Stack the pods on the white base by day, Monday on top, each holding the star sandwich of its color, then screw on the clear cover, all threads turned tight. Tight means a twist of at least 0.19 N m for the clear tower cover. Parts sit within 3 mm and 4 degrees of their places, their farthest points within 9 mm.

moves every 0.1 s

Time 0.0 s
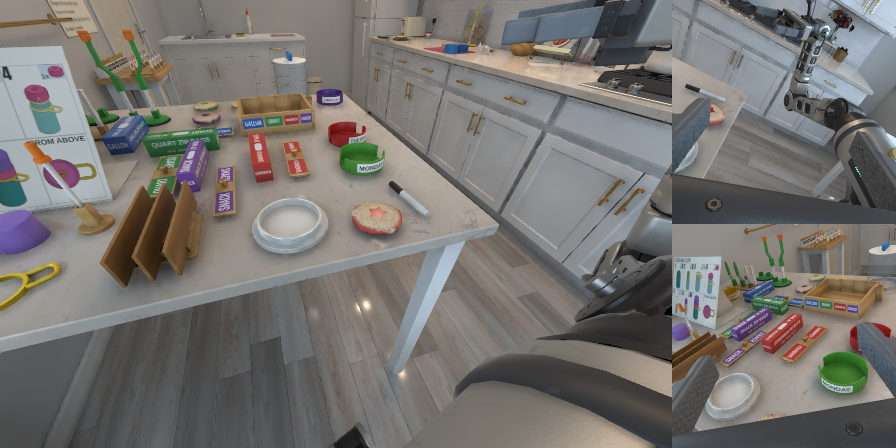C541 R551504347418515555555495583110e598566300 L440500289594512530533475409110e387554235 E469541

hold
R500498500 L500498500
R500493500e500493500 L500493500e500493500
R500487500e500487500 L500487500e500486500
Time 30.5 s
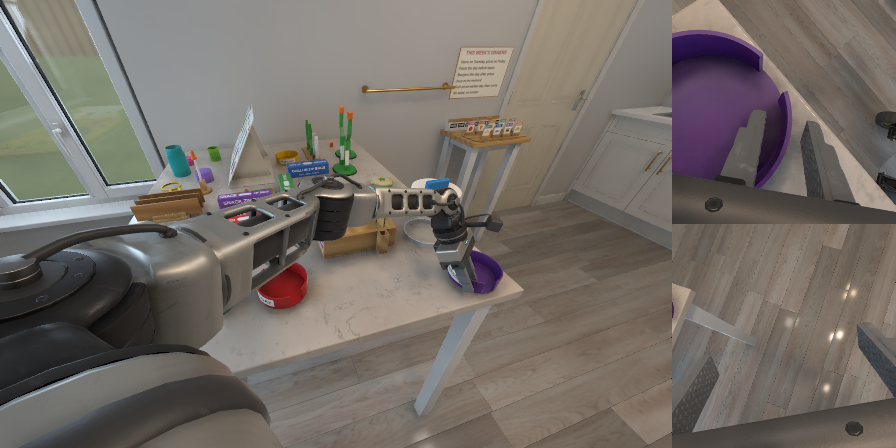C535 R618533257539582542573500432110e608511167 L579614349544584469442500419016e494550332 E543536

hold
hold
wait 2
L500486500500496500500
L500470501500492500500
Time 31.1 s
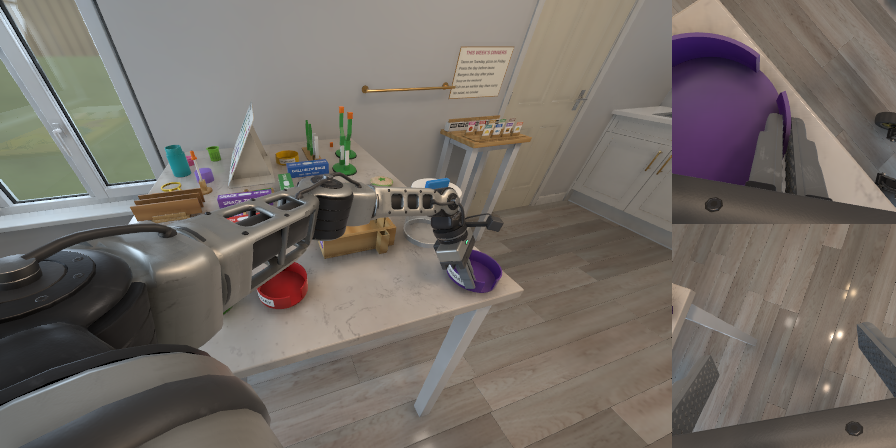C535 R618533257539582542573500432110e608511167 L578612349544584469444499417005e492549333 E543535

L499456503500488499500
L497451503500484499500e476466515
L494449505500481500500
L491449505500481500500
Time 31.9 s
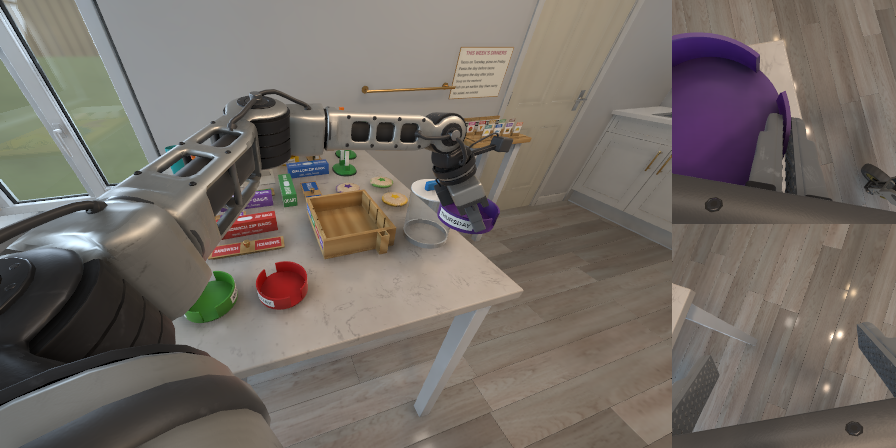C535 R618534257539582542573500432110e608511167 L570572354554584495491500400005e470523341 E543536

L465464514500481500500
L460471516500481501500
L456480517499481500500
L453487518500481500500
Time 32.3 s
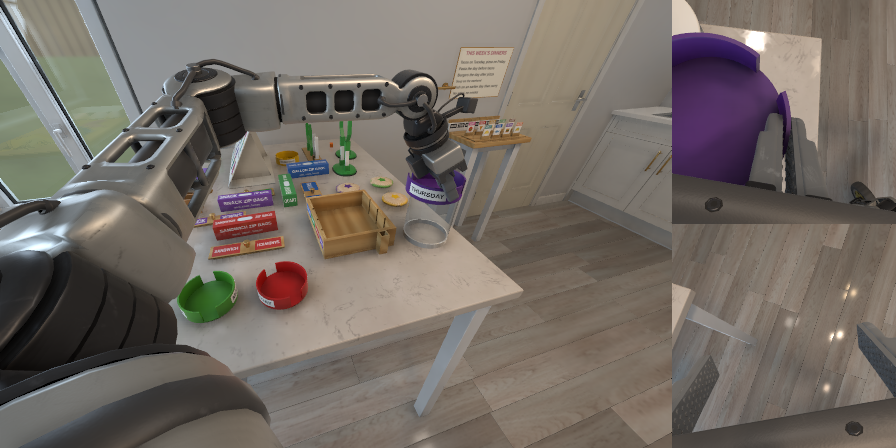C535 R618533257539582542573500432110e608511167 L554559361553584510519500402005e454516340 E543536

L451494519500481500500e459498493
L450499518500481501500e459501491
L450504518500481501500e462508491
L450508518500481500500e465511490
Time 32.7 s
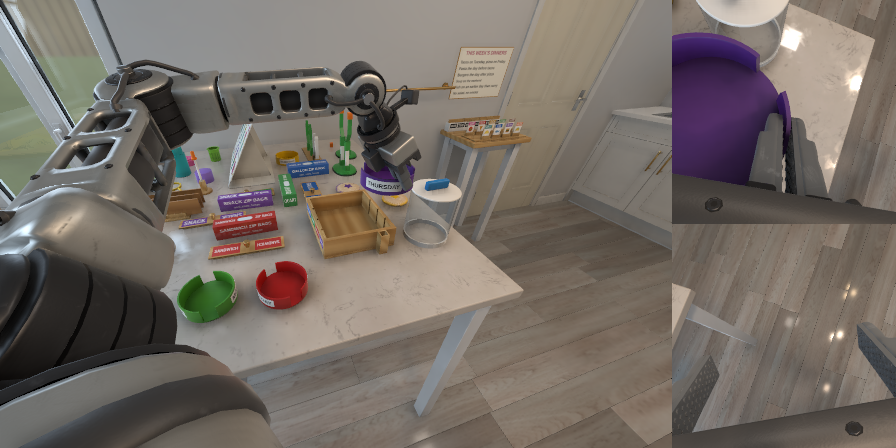C535 R618533257539582542573500432110e608511167 L535558367549584523543500410005e436517337 E543536

L450510518500481500500
L450511516500481500500
L450511515500481501500
L450511515500481501500
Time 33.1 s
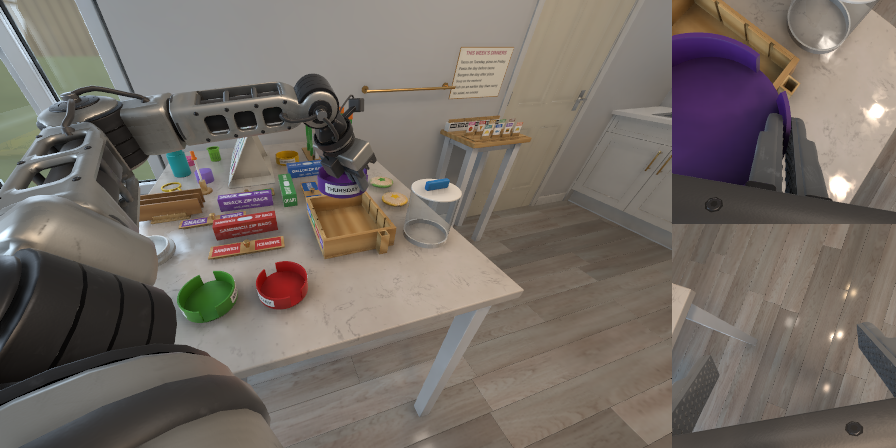C535 R618533257539582542573500432110e608511167 L511563376539584538569500428005e421524331 E543536

L449510514500481500500
L449510513500481500500
L448510512500481500500
L448511510500481501500
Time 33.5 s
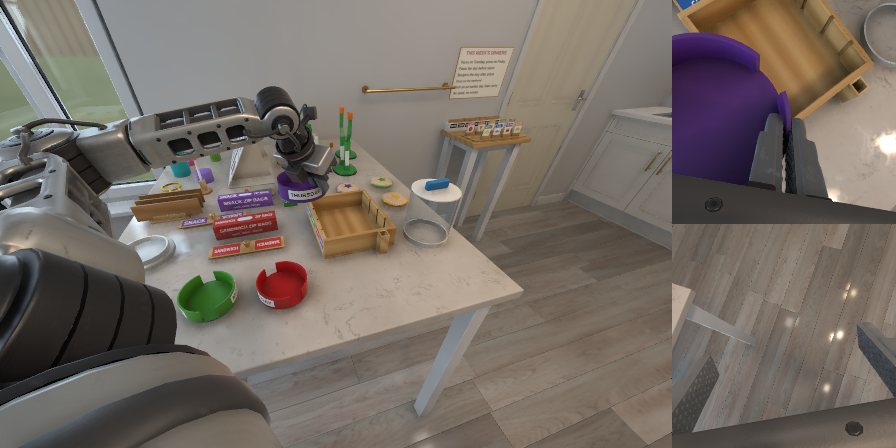C535 R618533257539582542573500432110e608511167 L488567381527584547587500450005e410531323 E543535

L448511509500481501500
L448511509500481500500
L448510508500481500500e484518479
L447510506500481501500
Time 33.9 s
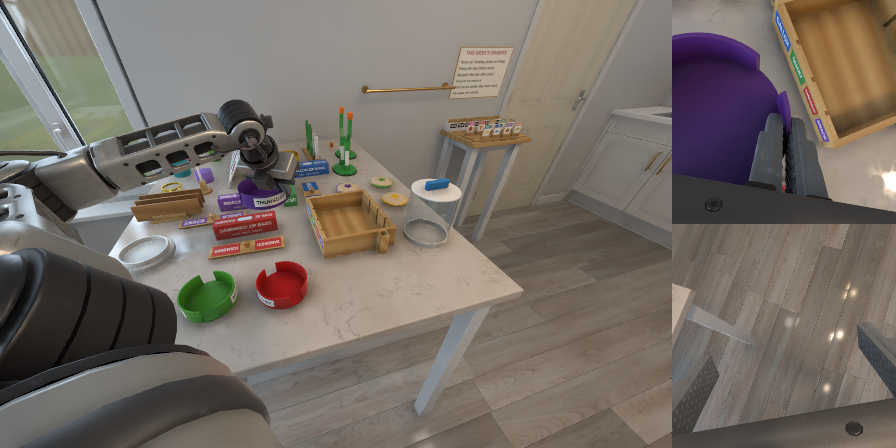C535 R618533257539582542573500432110e608511167 L466572385513584553597500477005e401539314 E543536

L448510505500481500500
L447511504500481500500
L447511503500481500500
L446511503500481501500e492513482
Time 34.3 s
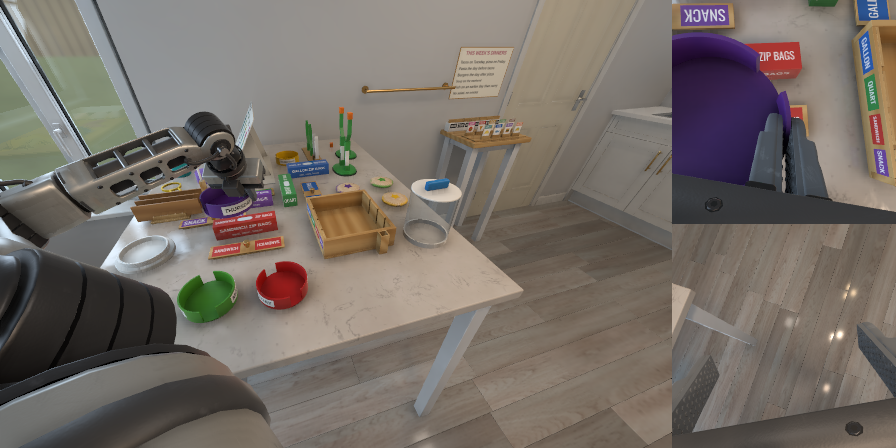C535 R618533257539582542573500432110e608511167 L443577387498584554600499505005e396544305 E543536

L447510502500481501500
L447510500500480500500
L447510499500481500500
L447510498500481500500e496507487
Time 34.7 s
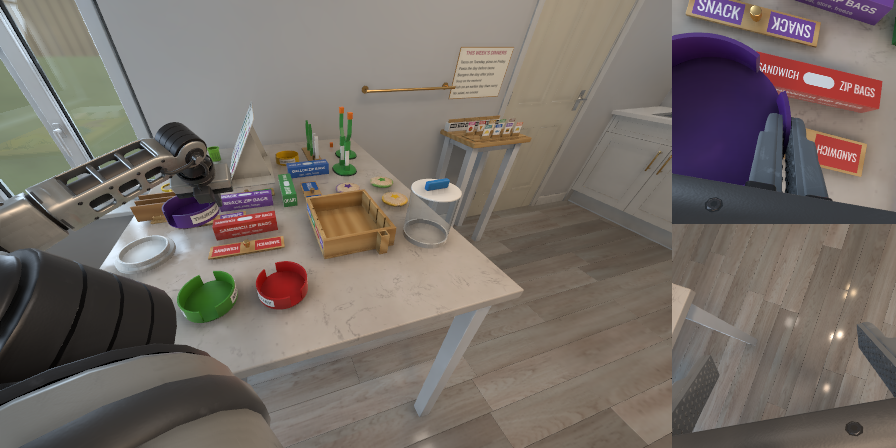C535 R618533257539582542573500432110e608511167 L420581387483584551594500533005e393548298 E543536

L447511498500481501500e497507489
L448512498500481501500e498505492
L448512498500481500500e499503496
L448513498500481500500e499502496
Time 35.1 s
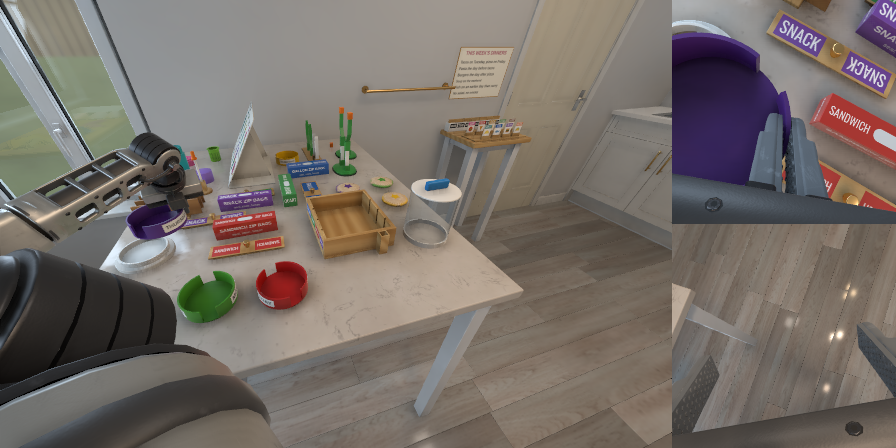C535 R618533257539582542573500432110e608511167 L397586386469584544581500558005e392551294 E543535

L449514497500481501500e500501499
L450516497500481501500e501501502
L451518497500481500500e502500505
L454521497500482500500e503500508
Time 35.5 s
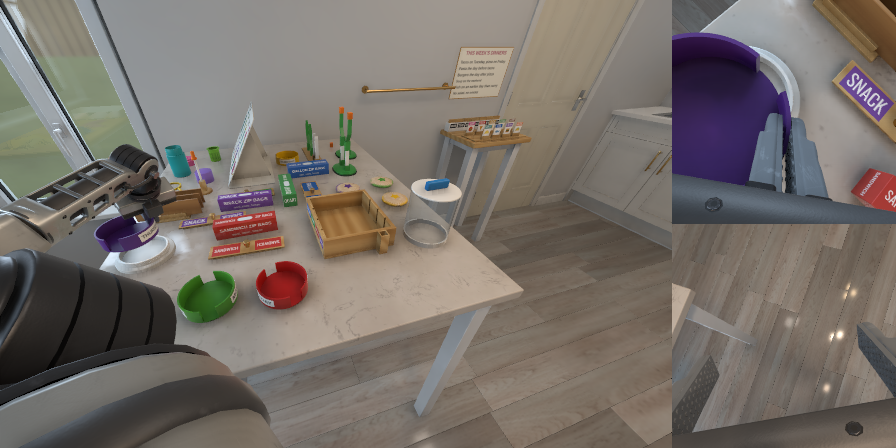C535 R618533257539582542573500432110e608511167 L375593385458584533562500579005e393551295 E543536

L465522498500484501500
L478521498500488501500
L491512499500494501500
L498504500500498500500
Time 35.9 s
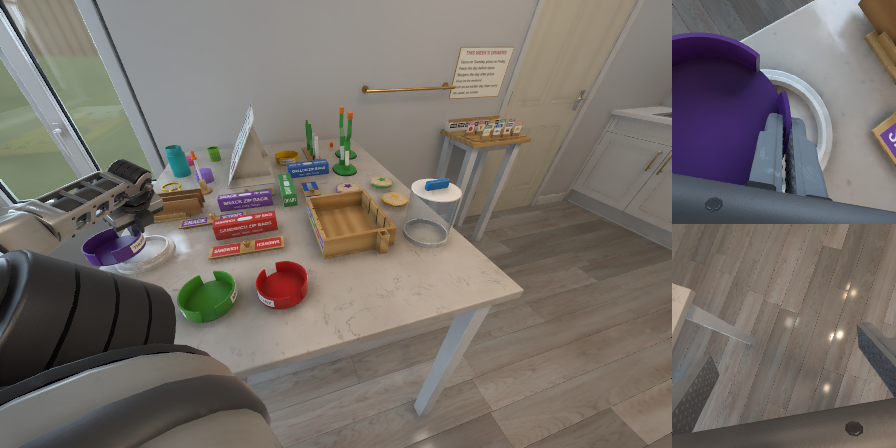C535 R618533257539582542573500432110e608511167 L364601384452584525547500588005e394551298 E543536

hold
hold
L506501509500502500500
L511504518500503500500
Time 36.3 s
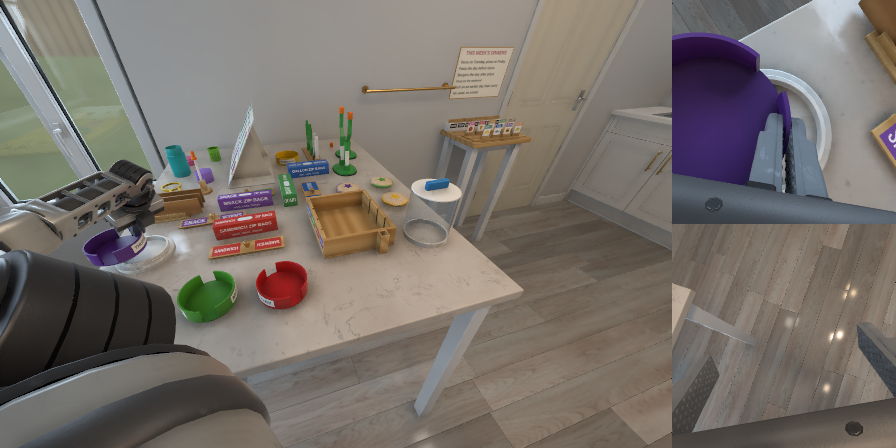C535 R618533257539582542573500432110e608511167 L365602384452584525546500589005e394550299 E543536

L514507523500504500500
L513510522500504500500e510494519
L509511515500503500500e508497513
L505511507e505499508
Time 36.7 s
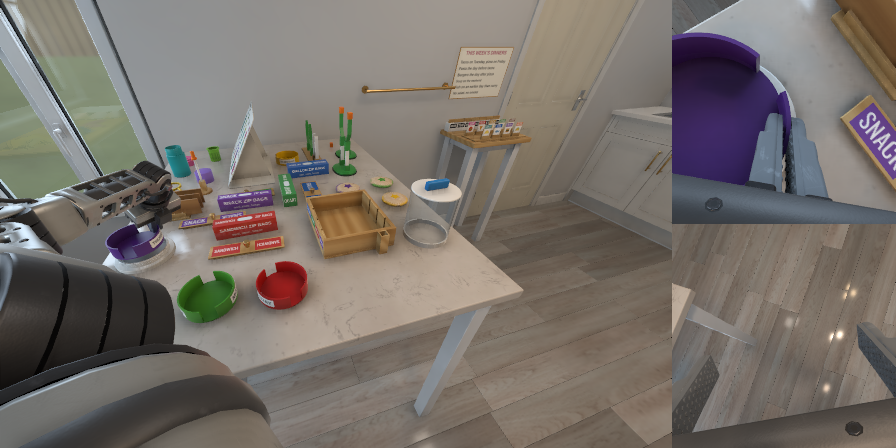C535 R618533257539582542573500432110e608511167 L370606394454584528552500586005e398548307 E543535

L501511502e503501504
L500509500
L500506500
hold
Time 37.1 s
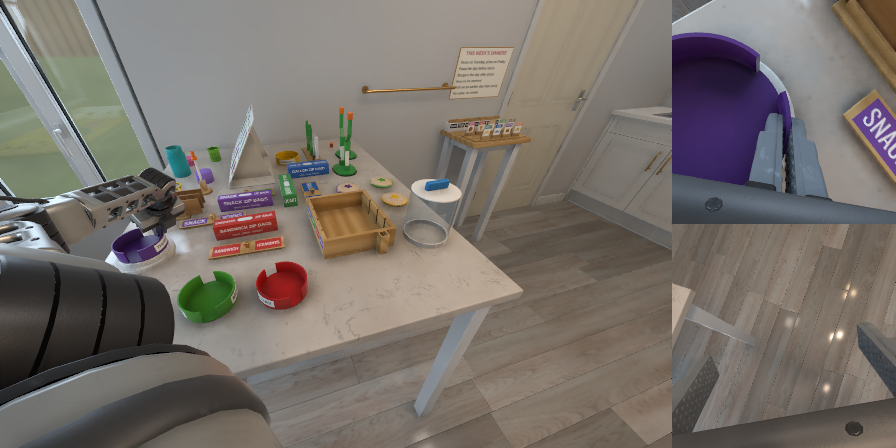C535 R618534257539582542573500432110e608511167 L371610394454584528552500586005e399548309 E543536

hold
hold
L500501499500500500520
hold
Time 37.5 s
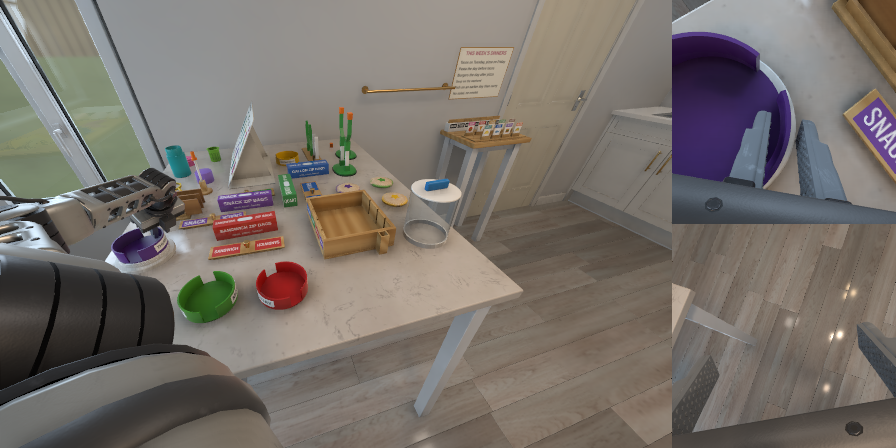C535 R618534257539582542573500432110e608511167 L371610394454584528552500585022e399548309 E543535

L500501500
hold
L500493500
L500480500
